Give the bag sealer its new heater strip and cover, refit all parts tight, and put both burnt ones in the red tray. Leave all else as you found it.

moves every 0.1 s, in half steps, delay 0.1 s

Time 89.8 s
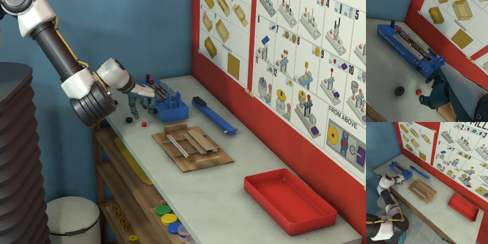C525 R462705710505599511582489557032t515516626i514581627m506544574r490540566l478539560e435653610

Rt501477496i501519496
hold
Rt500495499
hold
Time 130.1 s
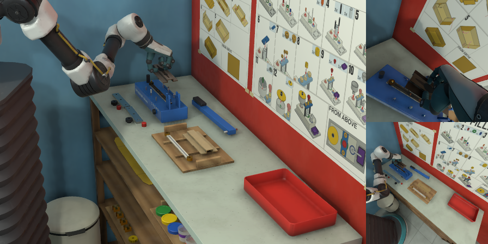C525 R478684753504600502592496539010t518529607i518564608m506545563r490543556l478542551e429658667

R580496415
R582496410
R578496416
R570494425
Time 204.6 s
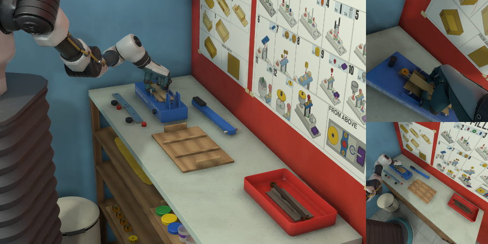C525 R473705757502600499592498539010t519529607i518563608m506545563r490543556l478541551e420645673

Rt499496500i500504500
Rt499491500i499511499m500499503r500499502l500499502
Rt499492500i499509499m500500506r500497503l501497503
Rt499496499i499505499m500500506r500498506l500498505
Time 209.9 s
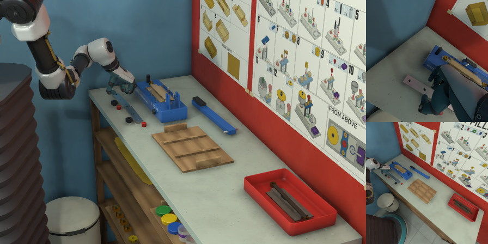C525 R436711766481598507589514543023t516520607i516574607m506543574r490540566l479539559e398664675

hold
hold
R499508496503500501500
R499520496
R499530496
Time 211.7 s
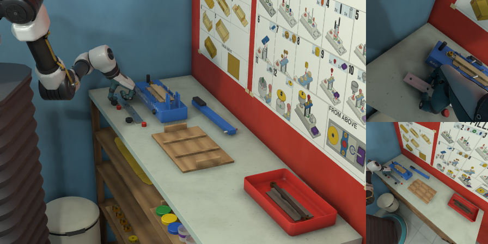C525 R436717766481598508589514543013t517526607i517564608m506543574r490540566l479539559e398665674

Rt501504500i501494500
Rt500501498i500498498
Rt500506497i501495496m500500498r500500498l500501498
Rt501510496i502492495m500500497r500500497l501500497
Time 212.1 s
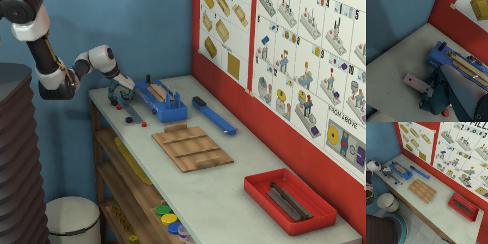C525 R436717766481598508589514543012t517526607i518563608m506543574r490540565l479539559e398665674

Ri502490495m500500497l501500497
Rt501510496i502489495m500500497r500500497l501501498
Rm500500497r500500497l500500498
Rt500510495m500500497l500500498
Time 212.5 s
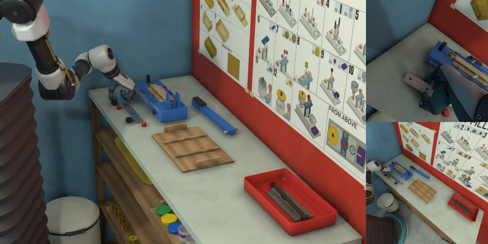C525 R436717766481598508589514543011t518527607i518564608m506543569r491540561l479540555e398665674

Rm500500497r500500497l500500498
hold
R499494498m500500497r499501497l500501498
R499478498
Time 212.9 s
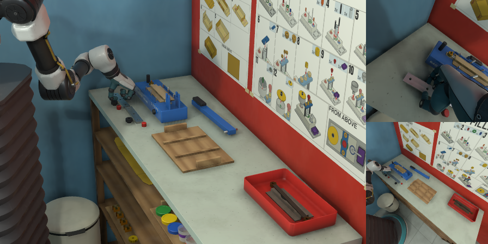C525 R436717766481598508589514543011t518528607i519564609m506543566r490540558l479540553e398665674

R499460498
R504442499m500501498r500501499l500501499
R507434496
R515426495
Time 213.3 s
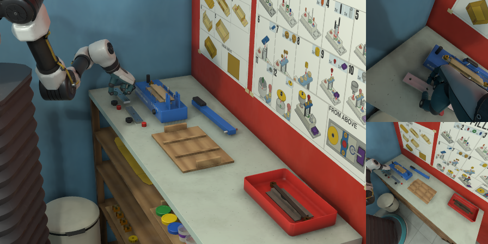C525 R437709766481598508589514543011t518528607i519564609m506544563r490542557l478541551e399665674

R522424495m500501499r500501499
R534432493500502500500
R543444490
R556464486
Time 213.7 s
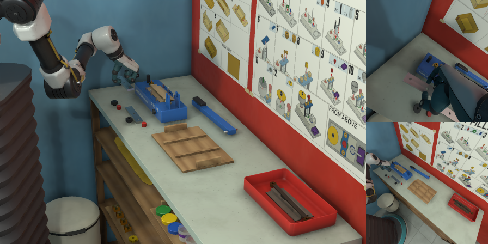C525 R443697765481598509590514542012t518528607i519564609m506545563r490542556l478541551e404663675

R567480485500502500500
R584490481
R599494481
R606492478499502498500
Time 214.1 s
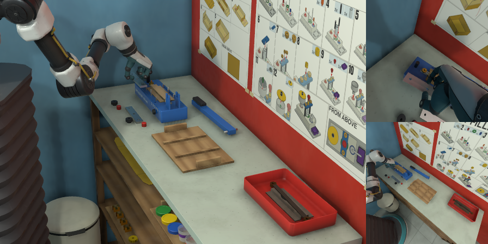C525 R458695762481598509590514541012t518528607i519564609m506545563r490542556l478541551e416661673

R606494478
R596492479500504500500
R582494482
R557502488
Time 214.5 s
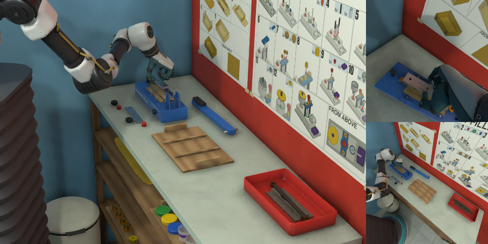C525 R477695758481598509591514540012t518528607i519564609m506545563r490542556l478541551e428655672

R533512491
R513510496
R503504497
hold
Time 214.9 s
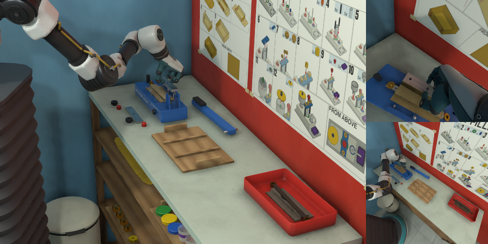C525 R482697758481598509591514540012t518528607i519564609m506545563r490542556l478541551e430654672

R497496499499500498500
hold
hold
hold
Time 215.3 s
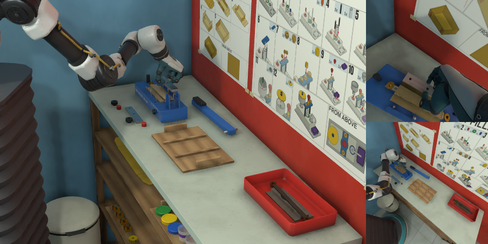C525 R482697758482598508591514540012t518528607i519564609m506545563r490542556l478541551e430654672

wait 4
R497498497
R499500496500502500500
R501502496
R503502495500504500500
hold
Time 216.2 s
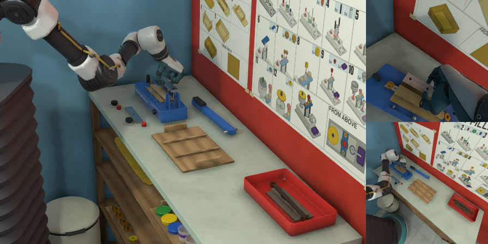C525 R482698757482598509591514539012t518528607i519564609m506545563r490542556l478541551e430654672

R499500496
R497504499
R497510499
R497512499
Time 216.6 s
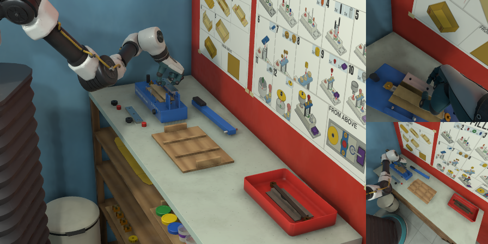C525 R482699757482598509592514538012t518528607i519564609m506545563r490542556l478541551e430654672

R497512499
R497512499
R497512499
R499506498
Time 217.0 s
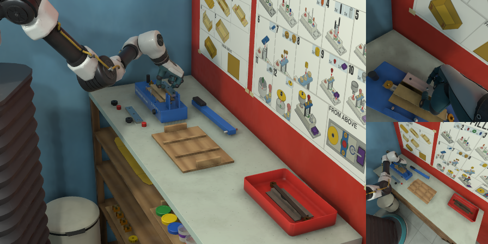C525 R482703757481598509592514538012t518528607i519564609m506545563r490542556l478541551e429655672

hold
hold
hold
Rt501507497i501491496
Rt500502499i500497499
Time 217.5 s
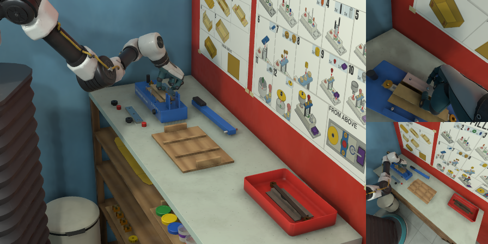C525 R482704757482598509592514538012t518528607i519564609m506545563r490542556l478541551e429655672

Rt500499500i500501500
Rt499496500i500503500
Rt499494501i500506500
Rt499492500i499510499m500499505r500500503l500499501
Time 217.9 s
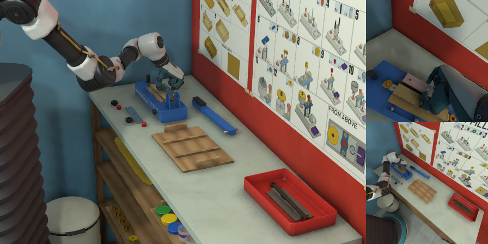C525 R482703757482598509592514538015t517525607i518566609m506545563r490542556l478541551e429655672

Rt499495499i498508499m500498507r500499504l500498505
Rm500498507r500500505l500499504
Rm500500506r500499504
Rm500500505r500500503l501500502
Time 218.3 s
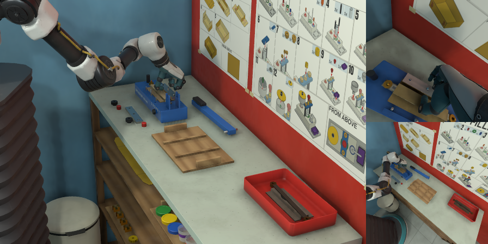C525 R482703757482598509592514538025t516519607i516575608m506543570r490542561l478540555e429655672

hold
Rr500500502l500500502
Rr500500502l500500502
hold
Rr500499501
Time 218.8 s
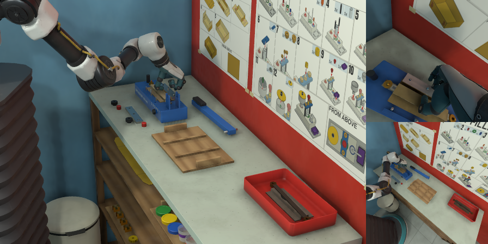C525 R482703757482598509592514538025t516519607i516575608m506543574r490541565l478540559e429655672

Rr500499501l500500501
R495488497t500501499i500498499l501499501
R494474496t500505499i500495499m500500498r500500499l501500499
R486464490501500497500t500502500i500498500m500501500r500500501l501500500
R474464479503500495500t500505499i500496499m500500498r500500498l500500499
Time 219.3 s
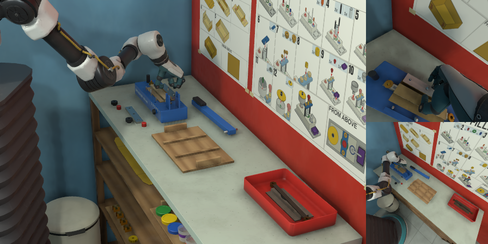C525 R481700757482598509592513538020t516522606i517572607m506543573r490540565l479539559e429655671

R455476464505500490500t500498500i500502500m500500501r500500501l500500501
R436486451506502485500
R422494441507502483500t500497501l500500501
R414498435507502483500
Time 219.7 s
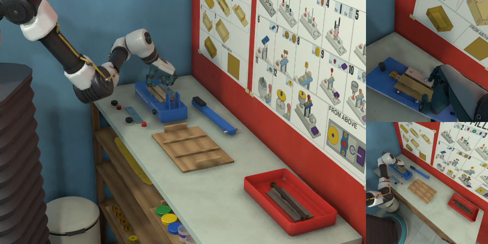C525 R472697749491599513593504537023t516520606i517573607m506543574r490540566l479539559e425662658

R416504437507502483500
R425516442507502483500
R436532451507502483500
R442548458505502484500
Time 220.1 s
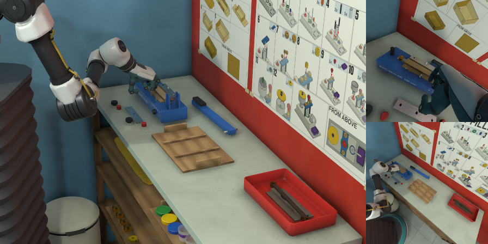C525 R458700738502598517593492536023t516520607i517573607m506543574r490540566l479539560e414670644

R453554467504502486500
R467552477503500491500
R484538488503500495500
R492522496
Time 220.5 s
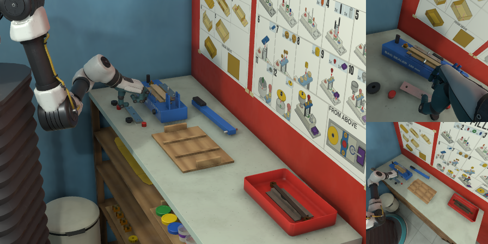C525 R452710734509598520592484535023t516520607i517573607m506543574r490540566l479539560e404673638

R497506499
hold
hold
hold
hold
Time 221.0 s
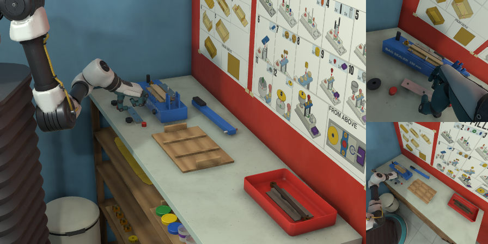C525 R452711733509598520593484535023t516520607i517573607m506543574r490540566l479539560e404673637

R499498503
R501498502
hold
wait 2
R498510501
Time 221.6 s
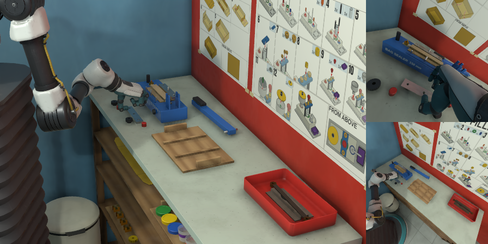C525 R452711734509598520593484535023t516520607i517573607m506543574r490540566l479539560e404673637

R498522501
R497532499
R497530499
R497520499
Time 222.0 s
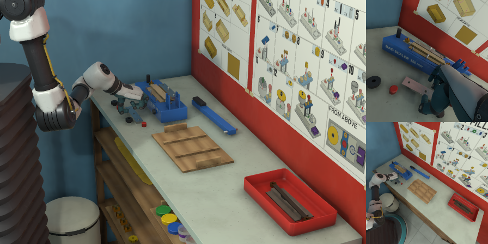C525 R452715734509598520593484535023t516520607i517573607m506543574r490540566l479539560e403673637

R498508501
hold
hold
Rt501505500i500496501
hold
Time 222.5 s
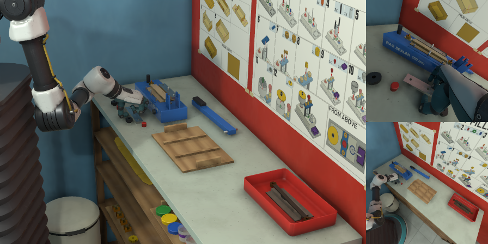C525 R452717733509598520593484535023t516520606i517573607m506543574r490540566l479539560e403673637

Ri501495500
Rt500502500i501495500
Rt500502500i501495500
Rt500502500i500495500
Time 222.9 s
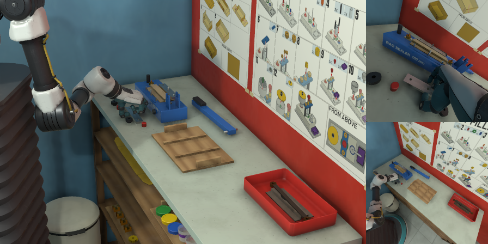C525 R452717733509598520593484535015t517525606i518567608m506543574r490540566l479539560e403673637

Rt500503500i500495500
Rt500503500i500495500
Rt500501499i500498499
Rt500505498i501495497m500500498r500500498l500500498
Rt501509496i502492495m500500497r500500497
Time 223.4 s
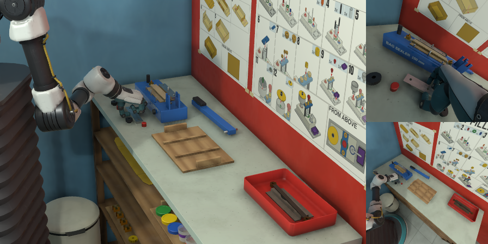C525 R452717733509598520593484535012t517527607i518564608m506543573r490540566l479539559e403673637

Ri502490495m500500497l501500497
Rt501510496i502488495m500500497r500500497
Rm500500497r500500497l501501498
Rm500500497r500500497l500500498
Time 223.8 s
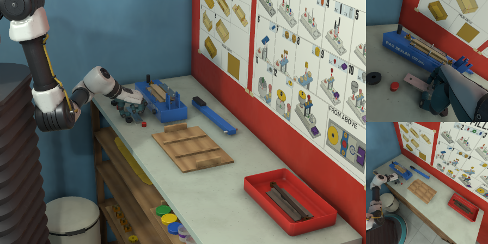C525 R452717733509598520592484535011t518527607i518564609m506544569r490540562l479540556e403673637

Rm500500497r500500497l500500498
hold
Rm500500497r500501497l500501498
R498488501
R498472501
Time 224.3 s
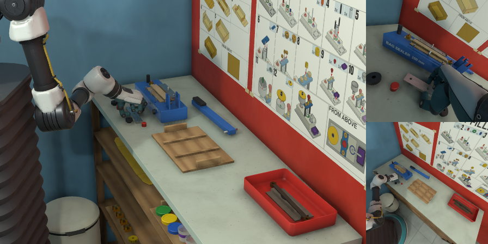C525 R452717733509598520593484535011t518527607i518564609m506544565r491541558l479540553e403673637

R501452504t500510495i502489494m500501498r499501498l500501498
R502442506
R506432511
R509428516
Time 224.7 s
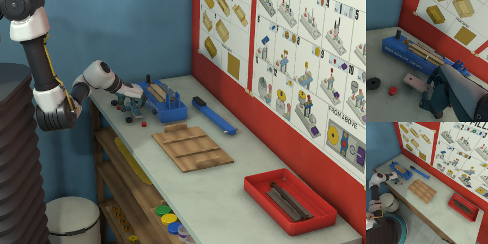C525 R452709734509598520593484535012t518527607i518564609m506545563r490542556l478541551e405673638

R516428522
R522436529
R526452536
R534468546
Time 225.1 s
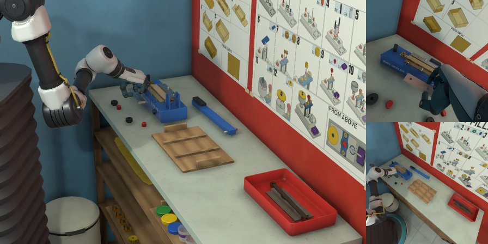C525 R456697738509598520593484535012t518527607i518564609m506545563r490542556l478541551e410671644

R540484552499500498500
R543490555499498498500
R539498548
R526508536
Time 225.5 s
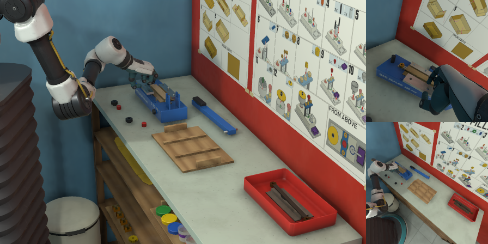C525 R464695748509598519592484535012t518527607i518564609m506545563r490542556l478541551e414668655

R514512518
R504506507
hold
hold
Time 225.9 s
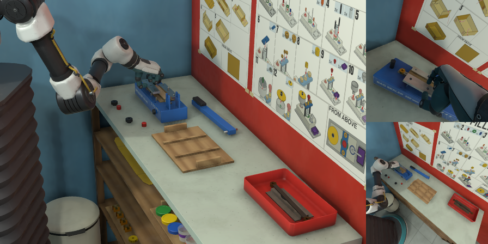C525 R467697752509598519592484536012t518527607i518564609m506545563r490542556l478541551e415667657

hold
hold
hold
R497496497
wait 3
R497498499500498500500
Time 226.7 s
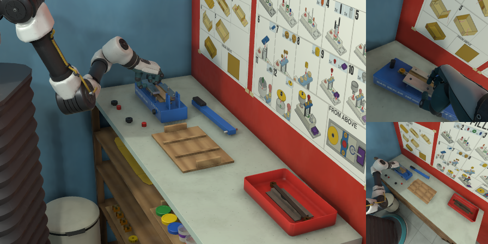C525 R467697751510598520592484535012t518527607i518564609m506545563r490542556l478541551e415667657

R497500499501496502500
R499502498503494501500
R499502496
R499504496
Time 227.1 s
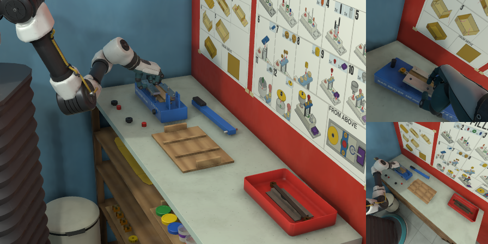C525 R467698751508598521591484538012t518527607i518564609m506545563r490542556l478541551e416667655

R497502499
R498506501500498500500
R498510501
R497514499
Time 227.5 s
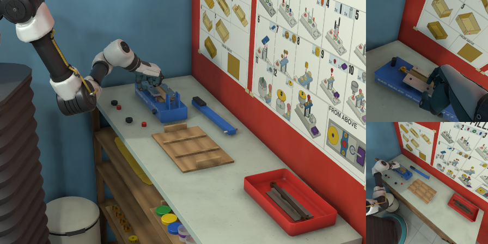C525 R467700751508597521591484539012t518527607i518564609m506545563r490542556l478541551e416667655

R497512499
R497512499
R497512499t499510495r500501500
hold
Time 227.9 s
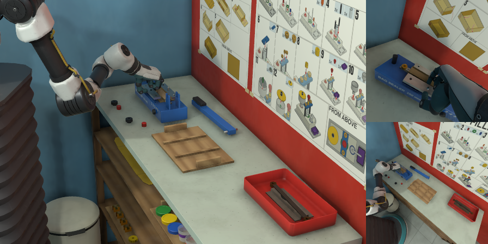C525 R467703751508598521591484539012t518527607i518564609m506545563r490542556l478541551e415668655

hold
hold
Rt499507496i501491495
Rt500503499i501497499
Rt500499500i500501500
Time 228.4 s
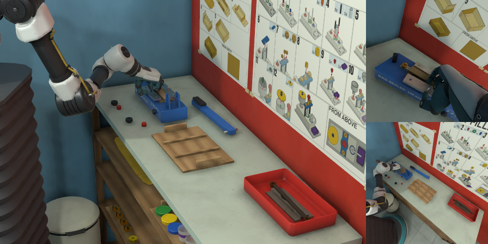C525 R467703751508597521591484539012t517527607i517564609m506545563r490543556l478541551e415668655

Rt500496500i500503500
Rt499494501i499506500
R500498500t499492499i499511499m500499505r500500503l500500503
Rt499495499i499508499m500498507r500499504l500499503
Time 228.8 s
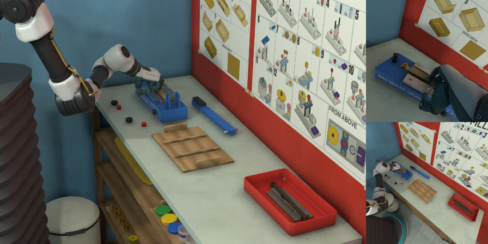C525 R466703751508597521591484539019t517523608i517569609m506545563r490543556l478541551e415668655

Rm500499507r500498507l501498506
R497496499m500500506r500499504l500499503
Rr500501503l500500503
Rm500501503r500500502l500500502
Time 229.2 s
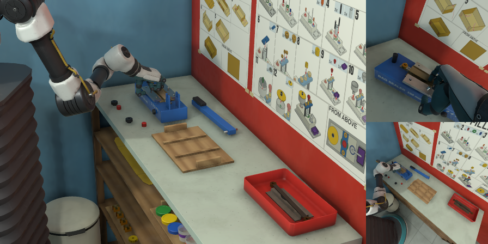C525 R467703751508597521591484539025t516519607i516575608m506543572r490541563l478540556e415668655

Rr500500502
Rm500500501
Rr500499501l501500501
R497488499r500499501
R497470499r500499501
R497454499l500499501
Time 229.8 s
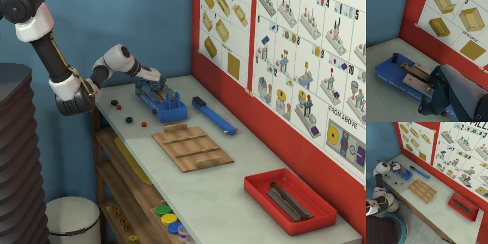C525 R467702751508597521591484539025t516519607i516575608m506543574r490540565l479540559e415668655

R498448501
R498458501
R498474501
hold
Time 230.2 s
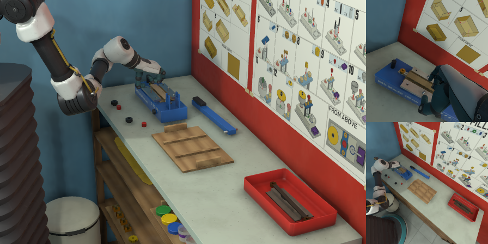C525 R467695751508597521591484539025t516519607i516575608m506543574r490540566l479539560e417667655

hold
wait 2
Rt501499504i500503505m500500504
Rt503491512i501513514m499505522
Rt501480516i502523515m498524541
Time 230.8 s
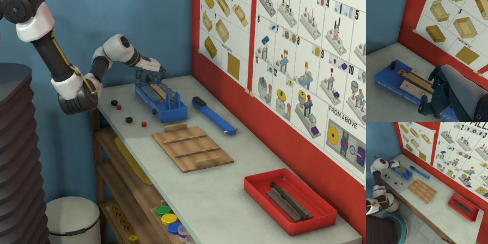C525 R467694751508597521591484539031t517516612i516581616m507543583r490540566l479539560e417667655

Rt499473511i504525509m498554543
Rt500480504i506513503m499551526
Rt498490500i505506499m503537507
Rt498496500i503501500m502516500
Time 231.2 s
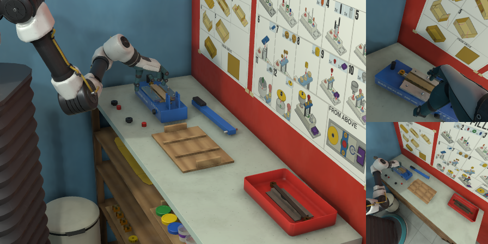C525 R467694751508597521591484539096t517490623i522604625m505599626r490540566l479539560e417667655

hold
hold
R476496497496502501500t500507502i501494501m500494500
R452496495492502502500t500515502i500488501m500488500
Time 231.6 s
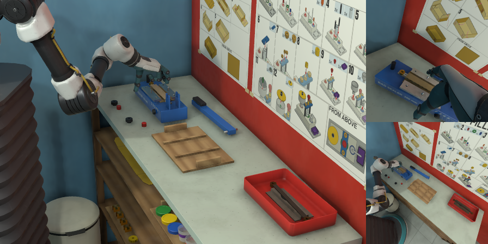C525 R466694751508598520591485539096t515489623i524603625m506604625r490540566l479539560e416667656

R424498493487502506500t500514501i500489500m500488500
R413502490485502505500i500494499m500488500
R410512489483502506500i500492499m500488500
R415526490483502506500i500489500m500488500
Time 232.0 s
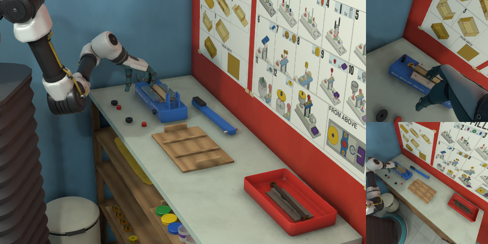C525 R451695749505599512592491538069t515505626i523590626m506588625r490540566l479539560e404670659

R424540493483502507500t500502498i500489500m500488500
R430550493483502507500t500508499i500488500m500488500
R448550496487502504500t500511500i500488500m500489500
R467544496492500502500t500512500i500494500m500495500
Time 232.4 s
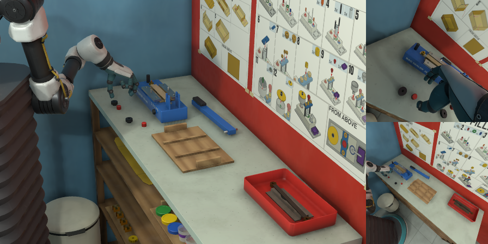C525 R438704748501600501593499538047t515511624i523574626m506572625r490540566l479539560e393670661

R485528499t500511500i500495500m500497500
Rt500499500i500498500
Rt500503499i500495499m500496499r500500499l500501499
Rt500504500i500499500m501500500r500501500l501500500
